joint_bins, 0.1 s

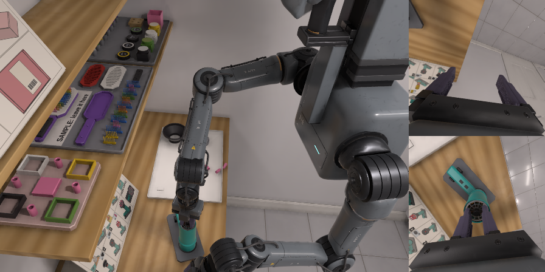R joints 87 -4 -116 75 -67 3 105, 455 37 164, 0 -5 -100, -91 40 -2, 26. L joints -5 0 5 120 8 -86 -13, 478 301 204, 47 6 -88, -2 100 6, 94. Torso joints 722. Base. Camera 515 698 1175, -11 -73 -67, -99 12 4

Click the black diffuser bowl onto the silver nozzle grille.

130 129 130 130 126 129 129 69 128 128 128 128 128 128 128 255 128 128 128 128
